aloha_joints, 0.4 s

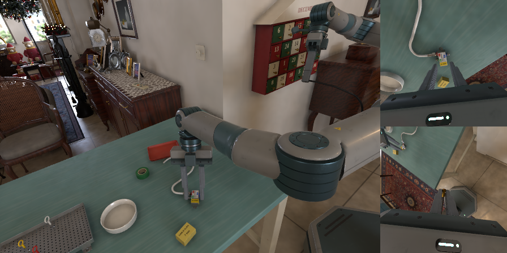R joints 102 6 -72 99 -66 82 -110, 442 181 275, -21 38 -90, 40 -80 -44, 11. L joints 58 95 -64 89 -99 98 -39, 346 787 42, -26 17 -95, -55 -83 1, 41. Torso joints 599. Camera -71 964 580, 78 -35 -51, -46 -88 -9
[1.015, 1.656, -1.114, 1.558, -1.730, 1.714, -0.682, 0.32, 1.773, 0.107, -1.265, 1.725, -1.152, 1.424, -1.914, 0.09, 0.599]

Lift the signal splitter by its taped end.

[0.978, 1.666, -1.152, 1.544, -1.713, 1.633, -0.682, 0.32, 1.773, 0.107, -1.265, 1.724, -1.151, 1.425, -1.915, 0.00, 0.599]
